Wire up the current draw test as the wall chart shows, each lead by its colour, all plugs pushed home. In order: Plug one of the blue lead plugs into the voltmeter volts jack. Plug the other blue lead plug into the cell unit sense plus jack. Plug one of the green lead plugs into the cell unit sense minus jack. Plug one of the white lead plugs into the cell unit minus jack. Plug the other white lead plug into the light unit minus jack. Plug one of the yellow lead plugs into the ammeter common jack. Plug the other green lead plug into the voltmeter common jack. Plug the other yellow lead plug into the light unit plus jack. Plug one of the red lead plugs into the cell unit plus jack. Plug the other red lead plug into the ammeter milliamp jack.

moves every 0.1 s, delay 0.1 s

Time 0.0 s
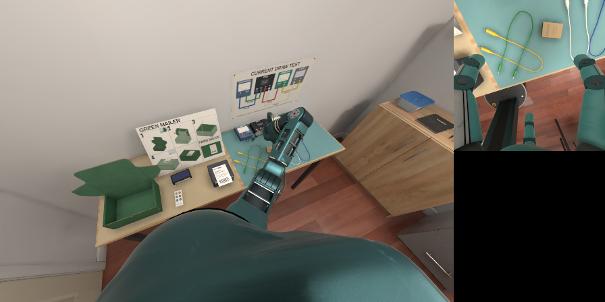C555 R553650363506599513590500457148t500416653i573542653m427542653e532617297 E479555

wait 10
Rt500506500i495497500m505497500
Rt500512500i490494500m510494500
Ri490494500m510494500
Rt500509500i491495500m509495500
Rt500506500i491495500m509495500
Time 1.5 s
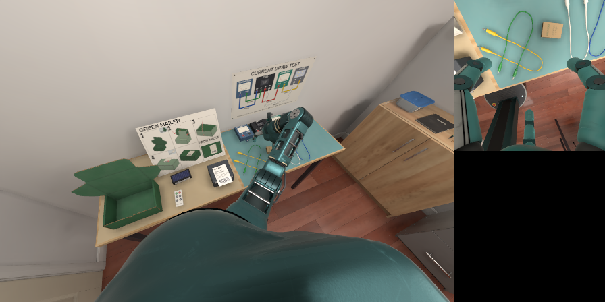C555 R553650363506599513590500457129t500427653i563536653m437536653e532617297 E479555

Rt500505500i491495500m509495500
Rt500505500i491495500m509495500
Rt500507500i491495500m509495500
Rt500508500i490495500m510495500
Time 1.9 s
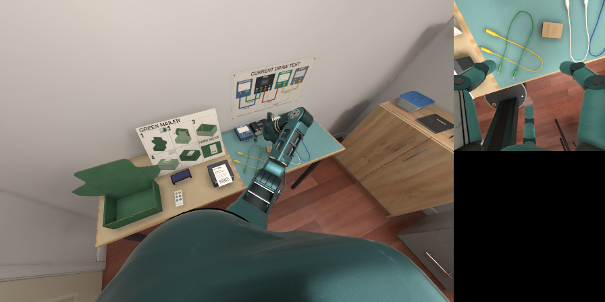C555 R553650363506599513590500457109t500434653i553530653m447530653e532617297 E479555

Rt500508500i490494500m510494500
Rt500508500i490494500m510494500
Rt500508499i490494495m510494495
Rt500508499i490494490m510494490
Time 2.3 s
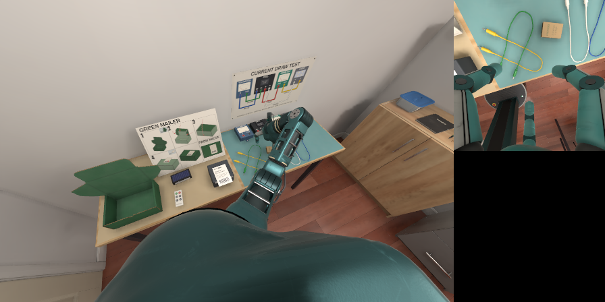C555 R553650363506599513590500457085t500444653i541524653m459524653e532617297 E479555

Rt500508500i490494487m510494487
Rt500511496i490494488m510494488
Rt500512492i490494492m510494492
Rt500511489i491495496m509495496
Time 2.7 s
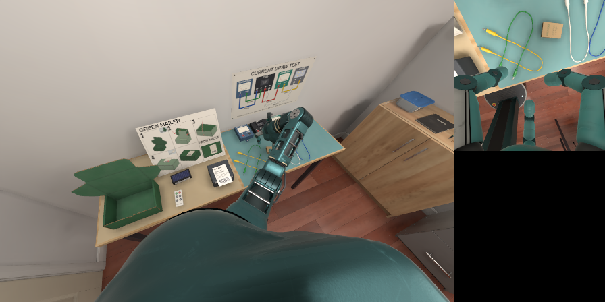C555 R553650363506599513590500457052t500458649i527515638m473515638e532617297 E479555

Rt500512488
Rt500511492i495497500m505497500
Rt500509495
Rt500506498
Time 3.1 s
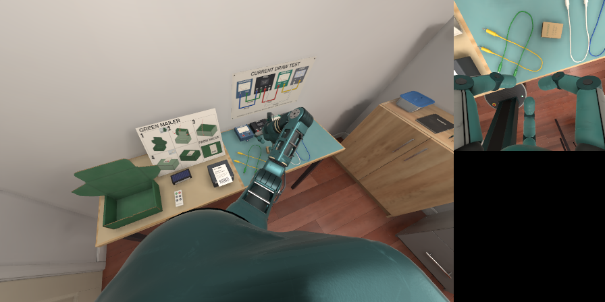C555 R553650363506599513590500457034t500471638i520512637m480512637e532617297 E479555

Rt500505500
Rt500504500
Rt500503499i498499499m502499499
Rt500505498i494497497m506497497
Rt500501499i498499499m502499499
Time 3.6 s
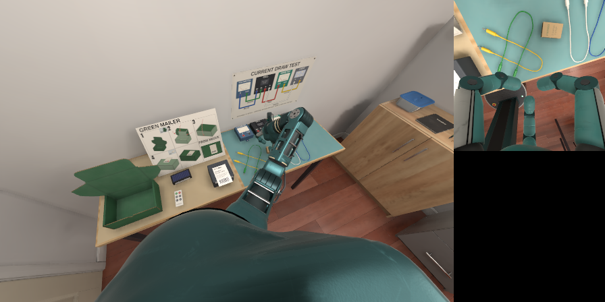C555 R553650363506599513590500457028t500477636i519511637m481511637e532617297 E479555

R500492503501501500500t500503499i496497498m504497498
R501479507502502500500t500499501i503502501m497502501
R501464512505503501500
R501454515506503502500i503502502m497502502
